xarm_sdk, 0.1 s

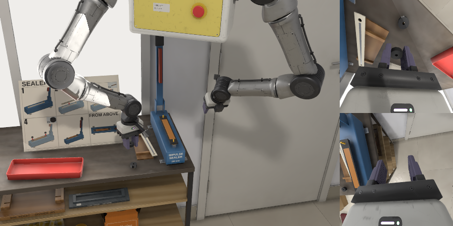R 298 -79 172, 51 28 -81, 49 -87 0, 53. L 54 206 87, 0 0 -100, -74 67 0, 26. Base. Camera -1198 -265 979, 85 21 -49, 26 -97 3
right.set_servo_cartesian([297.8, -79.1, 171.8, -180.0, -35.8, 29.1])
right.set_gripper_position(475)
left.set_servo_cartesian([54.3, 205.7, 87.2, -180.0, -0.1, -132.3])
left.set_gripper_position(237)
base.move(0.0, 0.0, 0.0)

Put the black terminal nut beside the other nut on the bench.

right.set_servo_cartesian([297.8, -79.5, 171.8, -180.0, -35.8, 29.1])
left.set_servo_cartesian([43.6, 233.7, 48.2, -180.0, -0.2, -133.4])
left.set_gripper_position(147)
